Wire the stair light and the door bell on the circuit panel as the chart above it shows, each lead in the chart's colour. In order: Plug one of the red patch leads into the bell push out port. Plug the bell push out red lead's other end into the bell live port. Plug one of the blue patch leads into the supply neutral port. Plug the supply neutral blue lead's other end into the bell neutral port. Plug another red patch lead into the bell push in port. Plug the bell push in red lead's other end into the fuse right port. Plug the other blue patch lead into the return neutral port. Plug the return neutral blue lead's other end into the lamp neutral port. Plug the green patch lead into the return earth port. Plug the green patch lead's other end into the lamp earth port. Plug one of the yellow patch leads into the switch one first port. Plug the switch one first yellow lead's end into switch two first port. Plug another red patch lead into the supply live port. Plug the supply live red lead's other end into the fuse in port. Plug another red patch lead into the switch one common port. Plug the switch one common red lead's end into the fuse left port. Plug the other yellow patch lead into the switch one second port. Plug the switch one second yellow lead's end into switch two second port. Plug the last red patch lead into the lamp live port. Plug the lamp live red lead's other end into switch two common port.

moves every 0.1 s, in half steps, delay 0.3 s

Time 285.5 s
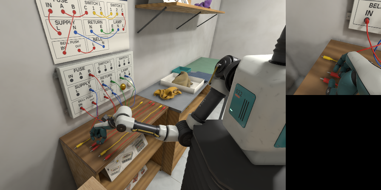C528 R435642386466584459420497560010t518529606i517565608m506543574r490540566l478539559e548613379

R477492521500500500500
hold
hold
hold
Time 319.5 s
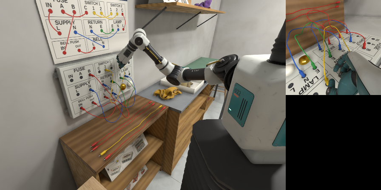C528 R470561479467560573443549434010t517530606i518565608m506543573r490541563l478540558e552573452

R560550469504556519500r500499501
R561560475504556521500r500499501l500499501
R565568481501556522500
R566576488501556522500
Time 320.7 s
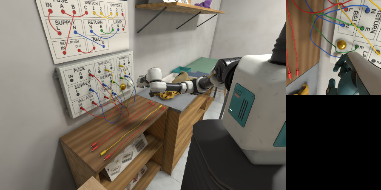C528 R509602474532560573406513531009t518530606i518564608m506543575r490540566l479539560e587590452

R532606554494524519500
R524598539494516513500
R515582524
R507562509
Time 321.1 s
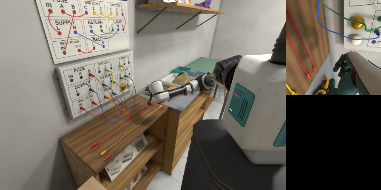C528 R518628487539570560417498555009t518530606i518564608m506543575r490540566l479539560e599586454

R502534500
hold
hold
hold
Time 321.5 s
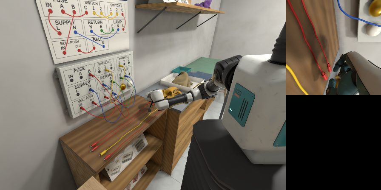C528 R521641490539572558419497559009t518530606i518564608m506543575r490540566l479539560e601594448

hold
hold
R496498498
hold
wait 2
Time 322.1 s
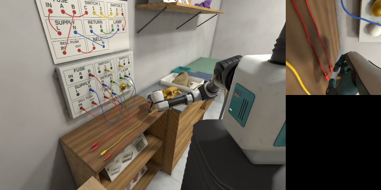C528 R520642490539572558419497558009t518530606i518564608m506543575r490540566l479539560e602596446

R502506504509500495500
R505518509515500490500
R511526513513500489500
R514524518509500495500
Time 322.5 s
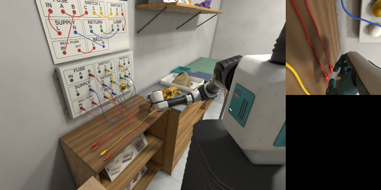C528 R520642490539571558419497558009t518530606i518564608m506543575r490540566l479539560e601597446

R516514520
R514504518
R505500507
R498502496
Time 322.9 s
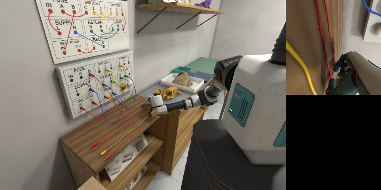C528 R522647494543564563419497558009t518530606i518564608m506543575r490540566l479539560e600602440

R493502491
R495500493
hold
hold
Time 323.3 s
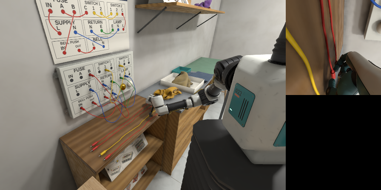C528 R523648495542564564419496558009t518530606i518564608m506543575r490540566l479539560e601601441

R500498498t500505501i500495500
hold
Ri500495500
Rt501502500i501495500
Ri501495500
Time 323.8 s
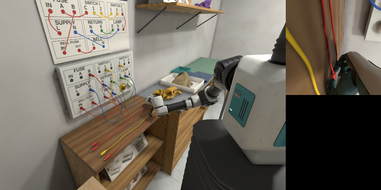C528 R523648495542564564419496558008t517530606i518564608m506543575r490540566l479539560e601602440

Rt501497499i500499499
Rt501500498i500498498m500500499r500500499l500501499
Rt501503498i501496497m500500497r500500497l501500497
R500494498t501505498i501495498
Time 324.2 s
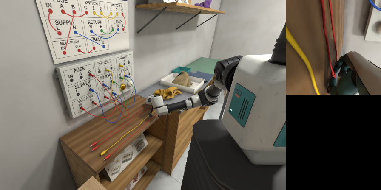C528 R523648495542564564419496558002t517534607i518558609m506543575r490540566l479539560e601602440

R498480496500500498500i501496498m500500497r500500497l501500497
R498458496t500504499i500496499m500500497r500500497l501500497
R502432502500500500500t500502499i500497499m500500497
R503416508500502502500m500500497r499500497l500501498
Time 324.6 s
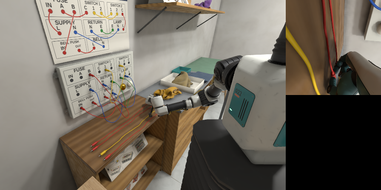C528 R523648495542564564419496558002t517534606i519557607m506543572r491540564l479539557e601602440

R500420502m500500497r499501498
R495434491t500503499i501496498
R493440487502500498500t500502499i501497498m500501498r500501499l500501499
R491440487r500501499
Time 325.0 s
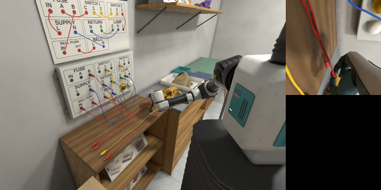C528 R523635496542565563419496558001t517534606i518557608m506543568r490540560l479540554e602587453

R483436476502500498500
R467422454502494498500
R454412432504488498500i500497499m500500501l500500501
R447410417504478498500
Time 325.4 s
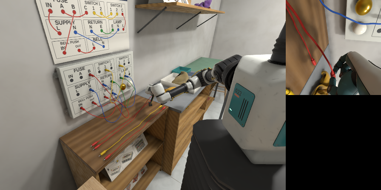C528 R522624494543564564419496558002t517534606i519557608m506544566r490541559l479541553e599574461

R443418403502470500500
R440422398502462500500t500503499i501496498m500500499l501500500
R436430394500458500500i501495497r500501499l501500499
R432436393498452500500t500504498m500500498r500501498l500500498
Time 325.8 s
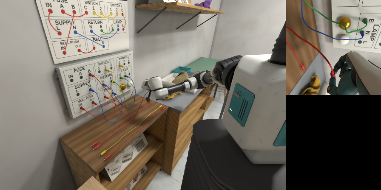C528 R512606480535562570413495549002t517534606i518557608m506544567r490541559l478541554e592591452

R430442393498450500500t501505498i501494497m500501498l500501498
R428448395498448500500m500501498r500501498
R424452394498448500500
R420456396498446500500m500500499
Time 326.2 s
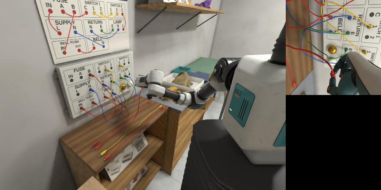C528 R498593459513563576402495520002t517534606i518557608m507544565r490542557l478541552e574611428

R417462400498448500500
R413468403500448500500
R406476406500448500500
R399486414500448498500
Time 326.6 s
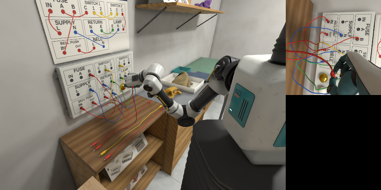C528 R484585441488564576401496489002t518534606i519557608m507545563r490543556l478542551e559615408

R392496425500450498500
R384506442500452498500
R378516461500454496500
R375528485500458496500
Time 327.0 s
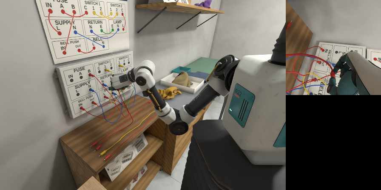C528 R461580420461565565413497451002t518534606i519557608m507545563r490543556l478542551e542610390

R381534504500464498500
R395534522500474500500
R416528532500484500500
R439522537
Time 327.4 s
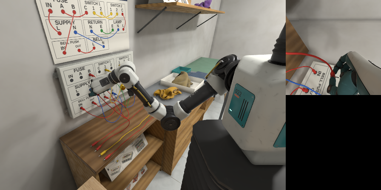C528 R438583413446565553430500429002t518534606i519557608m507545563r490543556l478542551e534603393

R462514532
R484506520
Rt500505498
Rt500503499i501496498
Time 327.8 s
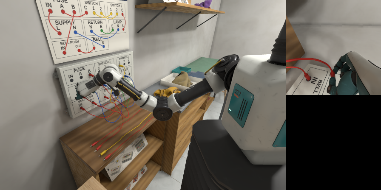C528 R418590419440566546440500420002t518534606i519557608m507545563r490543556l478542551e526593400

Rt499502499i500497498m500500501r500500501
Rm500499502r500499502l500499501
Rm500499503l501499502
Rr500499502
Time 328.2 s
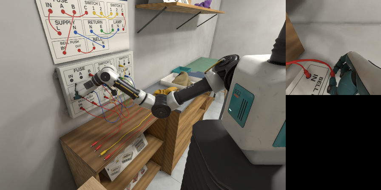C528 R416591421440566546440500420002t517534606i519557608m507545563r490543556l478542551e526593401

R504496500
hold
hold
hold
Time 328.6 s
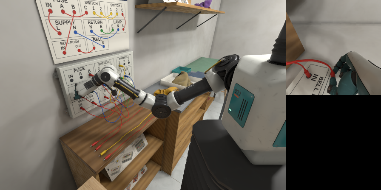C528 R416591421440566546440500420002t517534606i518557608m507544566r490542558l479541553e526593401

R500496502i501496498m500500501
R495496505t500503499m500501500
R493496507t500504498i501495497m500500499r499501499l500500499
R493496505m500500498r499501498
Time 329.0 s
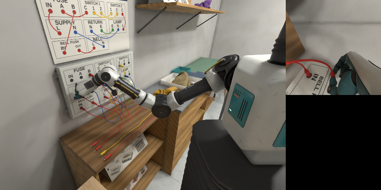C528 R417591421440566546440500420002t517534606i518557608m507544566r490542559l479541553e526593401

R496496502m500500498
R496496502
R496496502
R498496502
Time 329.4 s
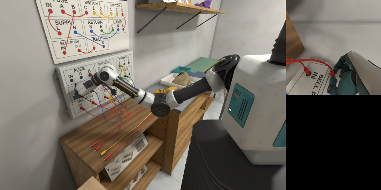C528 R415591423440566546440500420002t517534606i518557608m507544565r490542558l479541553e525592402

hold
R500496500
Rt501505498i501494497m500500499r500501499l500501499
Rt501506498i501493497
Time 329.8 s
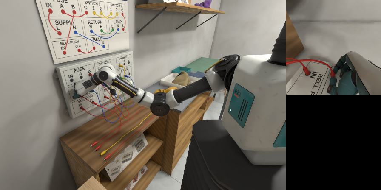C528 R414591423440566546440500420002t517534606i518557608m507544564r490542557l478541552e524591402

Rt501507497i502492496
Rt501508497i502491496r500500499
R500496500t501513493i502487492
R494498501t502517491i503484490
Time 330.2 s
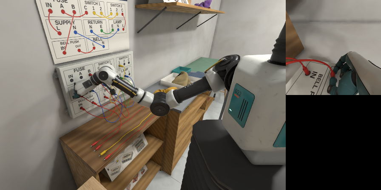C528 R414591423440566546440500420002t517534606i519557608m507544563r490543557l478542551e524590402

R492498503t502519489i502483488
R490498503
R491498505m500501500
R493498507t502518489
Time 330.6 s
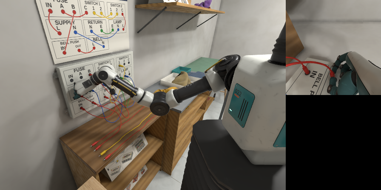C528 R413591424440566546440500420002t517534606i520556608m507544563r490543556l478542551e524590402

R491498509
R489498509
hold
R491500507
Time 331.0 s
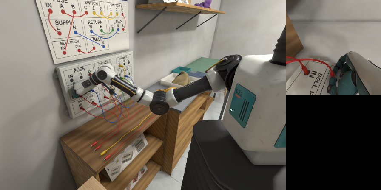C528 R412591424440566545440500420002t518534606i519556608m507545563r490543556l478542551e523588402

hold
hold
R498498502t500510495i502491495
R502498498t499500500i500499500
R502498498t500498500i499502500
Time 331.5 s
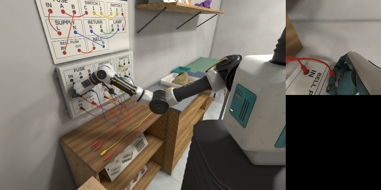C528 R412590424440566545440500420002t519534606i519556608m507545563r490543556l478542551e523588403

R504498496t500496501i499504500
R511498491
R520498482t500498500i500502500
R524500481t500501499i500502500m500499504r500498504l500500502
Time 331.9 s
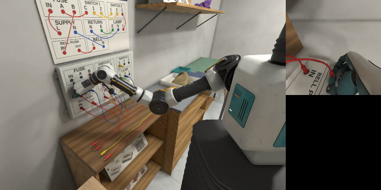C528 R412590425440566546439500420003t519533606i519557608m507545563r490543556l478542551e523589403

R524502483t499502499m500498507r500499504l501498505
R516500488m500498507r500497504l500499503
Rm500500506r500499505l501498505
R502496498m500500504r500499505
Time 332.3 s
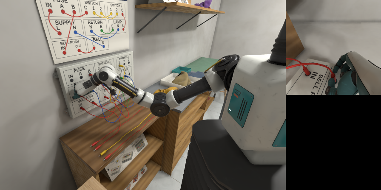C528 R415591422440566546440500420008t519530607i518560608m507545564r490542557l478542552e525592402

Rt499500500m500500503
Rr500500502l500500502
Rt499505500i500495500r500500502
Rt500505500r500500501
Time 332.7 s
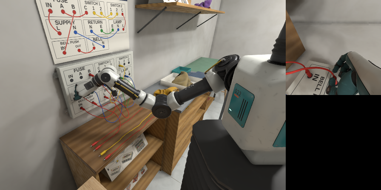C528 R416592421440566546440500420006t518532606i518562608m507544572r490540563l479539557e526593401

Ri500495500
Ri500495500
Rt500501500i501495500
Rt500497500i501495500
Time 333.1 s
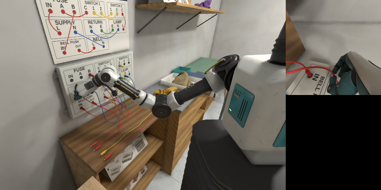C528 R417592421440566546440500420000t517536606i518557608m507543574r490540566l478539559e526593401

Rt500501499i500497498
Rt501505497i501495496m500500497r500500497l501500498
Rt501508496i501494495
Ri501494496m500500497r500500497l501500497
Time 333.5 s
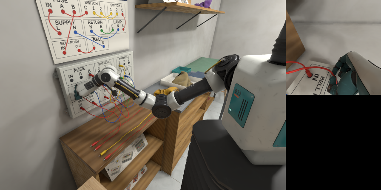C528 R417592421440566546440500420000t517535606i519553608m507543574r490540566l478539559e526593401

R500494500t501504499i501496498m500500497r500500497
R496496502t500503500i500497499m500500497l500500498
R493496505m500500497r500500497l500500498
R491498507t500504499m500500497r500500497l500500498
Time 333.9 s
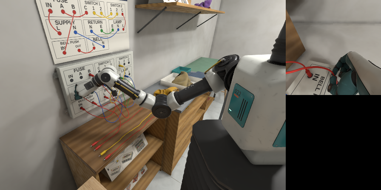C528 R416592421440566546440500420000t518536605i519553607m507543570r490540562l479539556e526593401

R489500511i501495498m500500497l501501498
R486500512t500505498i501495497m500500497r500501498l501501498
R486500512t500506498i501494497r500501498l500501498
Rm500501498
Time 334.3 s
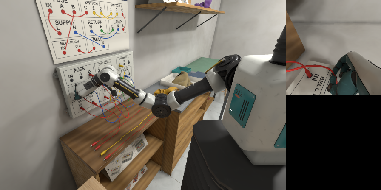C528 R416592421440566545440500420000t519537605i519553607m507543566r490540559l479540554e525592401

Rt499507498i501493497r500501499l500501499
Rr500501499l500501499
Rm500501499
Rr499501499
hold
R490498513
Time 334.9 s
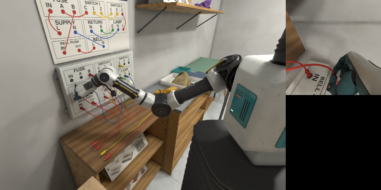C528 R415592421440566545440500420000t519537604i519552606m507544563r490541557l478542552e525592402

R488500515
R488500513
hold
R487498511502502500500
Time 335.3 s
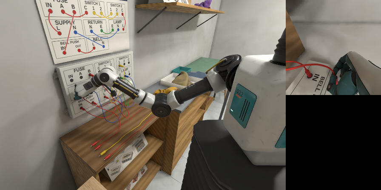C528 R415592421440566545440500420000t519537603i519552606m507545563r490542556l478542551e525592402

R487496509
R487492511
R488492513
R495494511
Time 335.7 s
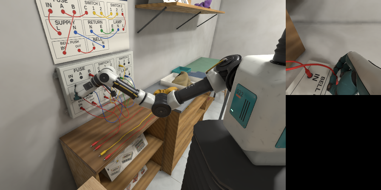C528 R415592422440566546440500420000t519537603i519552605m507545563r490542556l478542551e525592401

R497496512
R495498511
R495500509
R493500507
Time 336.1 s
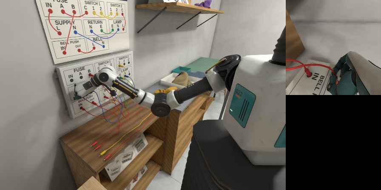C528 R415592422440566546440500420000t519537604i519552606m507545563r490542556l478542551e525591402

R491498507
hold
hold
R498496502i501494498r500501500
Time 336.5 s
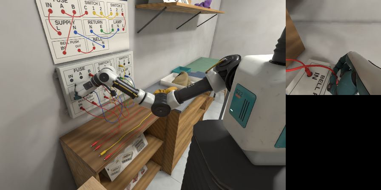C528 R415592422440566546440500420000t519537604i519552605m507545563r490542556l478542551e525591402

R504496496t499503500i500499500m500500502r500500501l501499501
R509494493t499497503i499506501m499499506r500499503l500500503
R513486489t499494502i498511501m499497508r500498508l500498504
R522462482t500493502i499511501m500499508r500499505l501498507
R529436477498502502500t500494502m500500505l501498505
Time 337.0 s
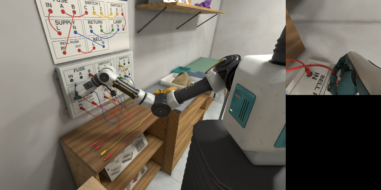C528 R415592422440565546439500420000t518537604i519553606m507545563r490542556l478542551e525592402

R544430469486510502500t500497500m500501503r500500502l501499504
R556446466475516505500m500500502
R560482471465522506500r500500502l500500501
R557516479461526505500i500499500r500500502
